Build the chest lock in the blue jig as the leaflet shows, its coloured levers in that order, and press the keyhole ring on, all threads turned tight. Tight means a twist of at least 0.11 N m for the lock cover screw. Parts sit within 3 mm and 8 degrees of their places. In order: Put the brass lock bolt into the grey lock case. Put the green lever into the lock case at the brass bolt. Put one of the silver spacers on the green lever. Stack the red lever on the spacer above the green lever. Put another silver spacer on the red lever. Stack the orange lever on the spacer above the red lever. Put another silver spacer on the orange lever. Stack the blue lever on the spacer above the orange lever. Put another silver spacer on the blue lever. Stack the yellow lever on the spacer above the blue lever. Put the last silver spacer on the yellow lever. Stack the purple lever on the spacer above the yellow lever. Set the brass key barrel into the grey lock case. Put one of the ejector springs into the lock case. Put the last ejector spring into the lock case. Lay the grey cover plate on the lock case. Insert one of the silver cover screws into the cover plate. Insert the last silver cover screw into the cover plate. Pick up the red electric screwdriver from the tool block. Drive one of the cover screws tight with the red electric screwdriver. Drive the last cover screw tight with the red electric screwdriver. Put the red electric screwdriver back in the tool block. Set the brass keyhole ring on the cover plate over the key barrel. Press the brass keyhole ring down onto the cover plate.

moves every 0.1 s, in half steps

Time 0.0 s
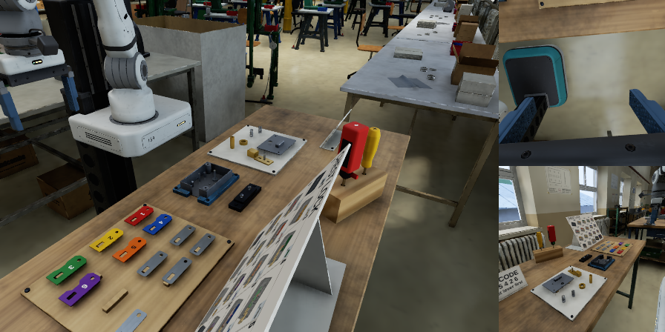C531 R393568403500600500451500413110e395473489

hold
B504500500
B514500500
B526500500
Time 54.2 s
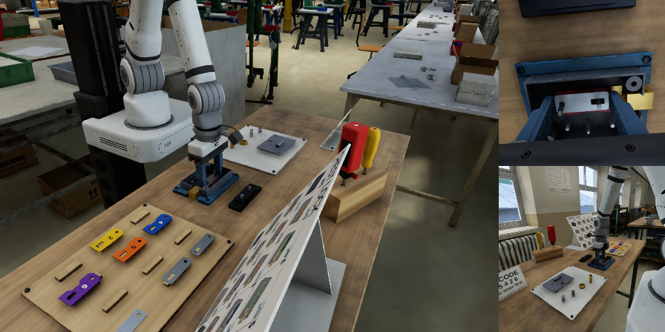C531 R471622429501600500450500413062e442483466

R500500500502500501505
R500500500500500500500
hold
hold
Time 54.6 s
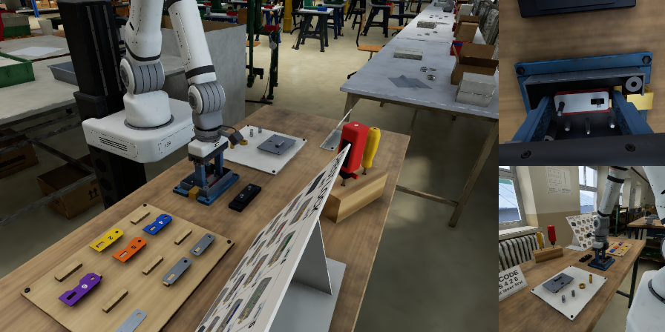C531 R471622429500600500451500413067e442483466

hold
hold
hold
R500474500
R497450497
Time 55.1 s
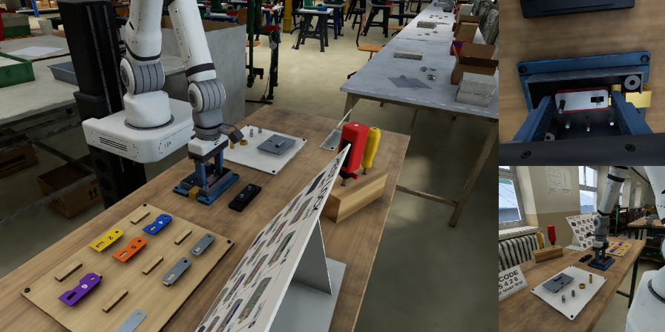C531 R472619429500600500450501413067e441482467

R488436479
R475446454500500500505
R463468420
R450488397
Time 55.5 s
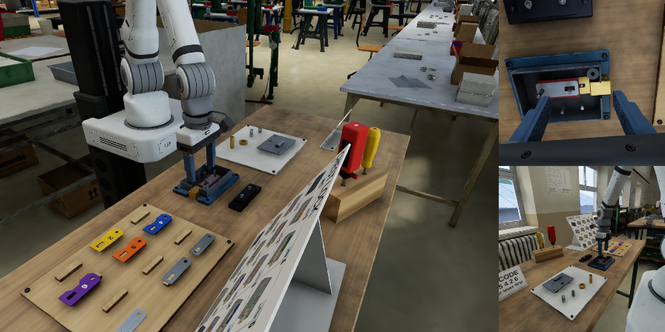C531 R466610418501600500450501413072e434479470

R444498384
R442500382
R444500384
R444500384
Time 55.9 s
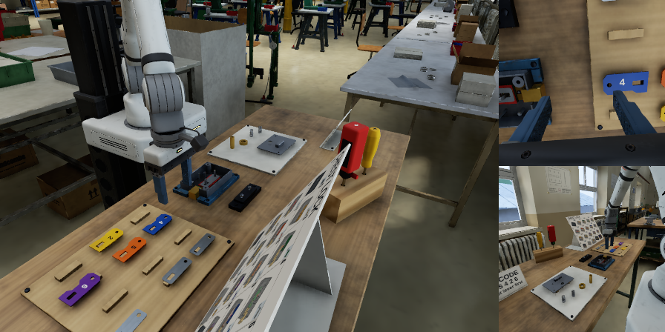C531 R454610395501600501451501413072e430484458

R444500384
R444500384497500501500
R444502389
R450506397
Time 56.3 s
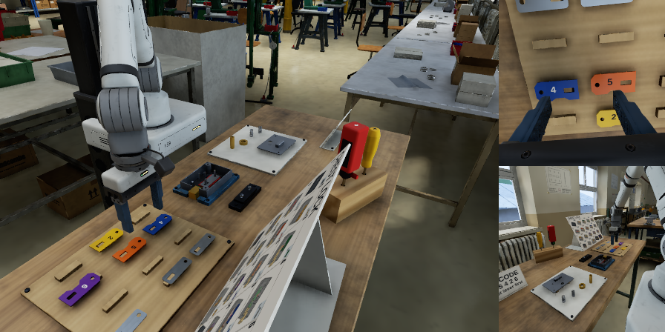C531 R442611373501600500451501413072e426491445

R465520427
R482532460
R494526487
hold
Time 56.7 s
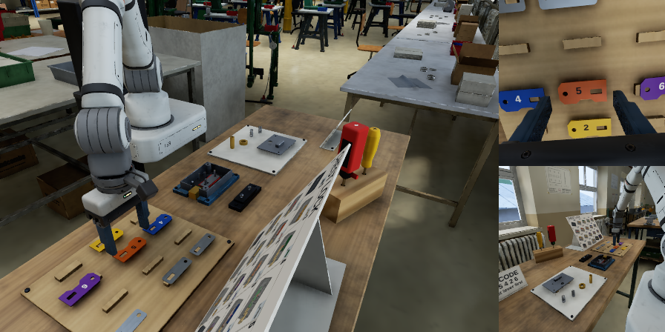C531 R438616365500600500451500413072e424497437

hold
hold
hold
R500512500
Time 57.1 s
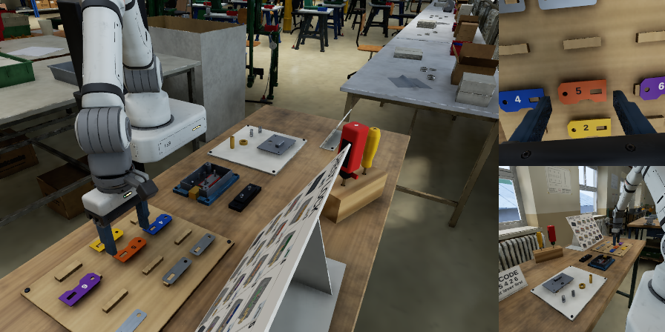C531 R438615365500600500451500413072e424497437

R500524500
R500534500
R501532498
R500522500
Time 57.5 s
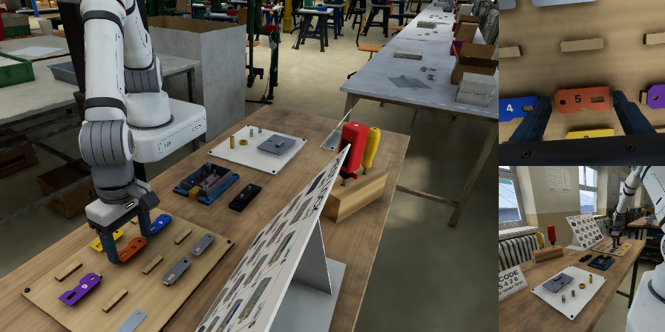C531 R438622365500600500451500413072e425500435

hold
hold
R500500500500500500487
hold
hold
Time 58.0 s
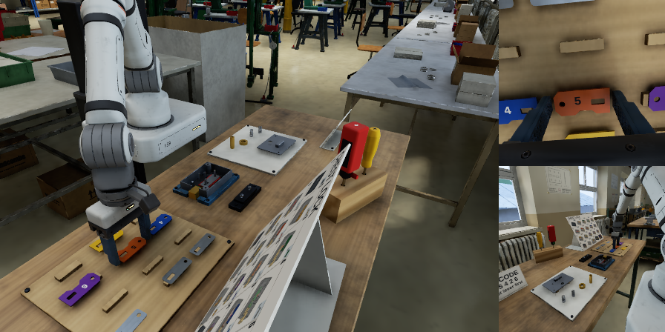C531 R438622365500600500451500413066e425500434

hold
hold
hold
R499480502500500500492
R502460507
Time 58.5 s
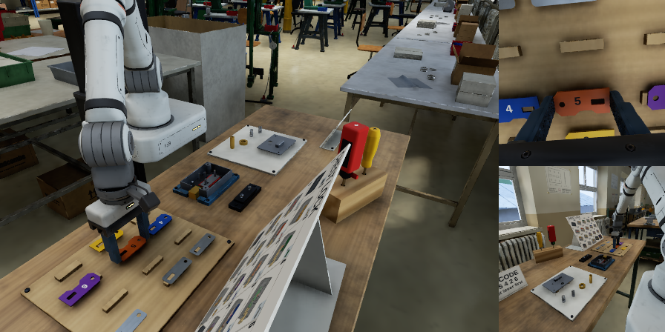C531 R438620365500600500451500413064e425500434

R515444532
R529444560
R543462588
R552484604
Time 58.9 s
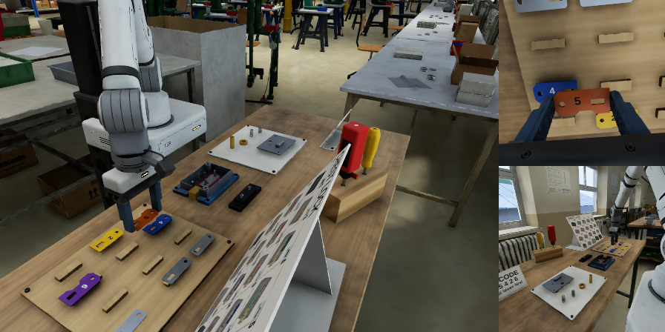C531 R445611378500600499451499413064e426491445

R555500613
R555500613
R553500612
R553500612
